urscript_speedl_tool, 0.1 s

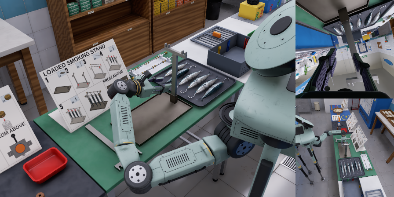R 49 774 1099, 75 30 58, -52 -27 81, 44. Base. Camera 947, -2 61 79, 100 2 0

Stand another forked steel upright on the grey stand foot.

speedl(in_tool([0.059, -0.070, -0.063, 0.35, 0.62, 0.64]), a=5)
rq_move(162)
set_base([0.000, 0.000, 0.00])
